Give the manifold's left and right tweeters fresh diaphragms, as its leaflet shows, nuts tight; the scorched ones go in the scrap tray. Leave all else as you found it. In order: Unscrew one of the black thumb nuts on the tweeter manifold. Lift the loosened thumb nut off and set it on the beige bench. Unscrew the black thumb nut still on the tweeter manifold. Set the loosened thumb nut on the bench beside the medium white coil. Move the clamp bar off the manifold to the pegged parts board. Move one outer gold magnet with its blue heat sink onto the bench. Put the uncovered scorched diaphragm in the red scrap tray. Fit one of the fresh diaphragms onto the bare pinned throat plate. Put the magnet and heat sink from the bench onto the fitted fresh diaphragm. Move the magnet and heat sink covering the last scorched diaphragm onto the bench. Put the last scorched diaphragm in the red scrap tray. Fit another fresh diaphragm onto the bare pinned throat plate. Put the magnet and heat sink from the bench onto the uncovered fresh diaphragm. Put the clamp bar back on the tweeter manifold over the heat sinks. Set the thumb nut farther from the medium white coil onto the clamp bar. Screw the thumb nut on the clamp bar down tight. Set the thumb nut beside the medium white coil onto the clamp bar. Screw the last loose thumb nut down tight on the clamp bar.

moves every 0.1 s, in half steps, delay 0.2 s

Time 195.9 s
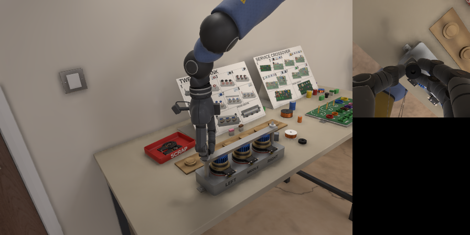C523 R511590397500600500545500589016t500480675i515520677m485519677e612450409

R500496500502604499500e496536540
R500496500500604500500
R502496499500604500500
R502496499502604499500e496538535
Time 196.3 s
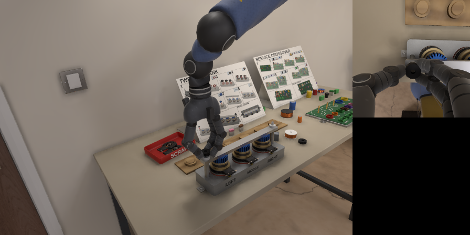C523 R511590398500600500595500530016t500480675i515519677m485518677e612457419

R502496499500604497500
R503496498500600500500
R503496498500600500500e497536530
R503496498500600497500
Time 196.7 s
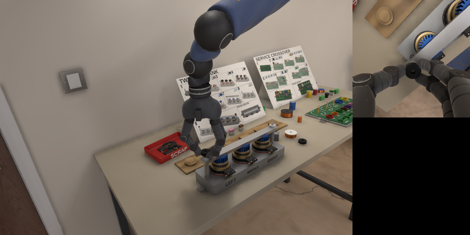C523 R511590398500600500588500453016t500480675i515519677m485518677e613466427

R505496496500596497500e495526516
R504496495500590500500e498520514
R504496495500584500500
R504496495502584499500
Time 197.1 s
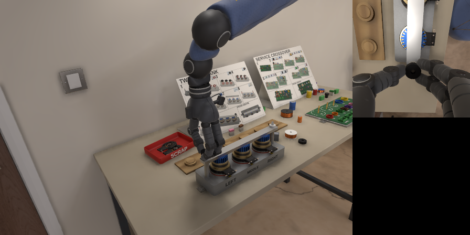C523 R511590399500600499541499409016t500480675i515519677m485518677e612470431

R503496493502592499500e492530516
R503496493500598500500
R503496493500596500500
R503496493499596498500e492532513
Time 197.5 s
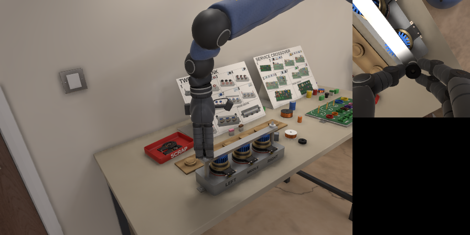C523 R512590399500600500475500403016t500480675i515519677m485518677e612476435

R500496493499596498500
R500496493502594499500
R500496493502594499500e490528510
R500496493500596500500
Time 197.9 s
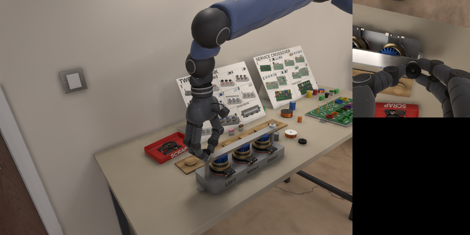C523 R512590398500600500416499445016t500480675i515519677m485518677e612483439

R498496494500590500500
R498496494500558500500
R496496495500522500500
hold
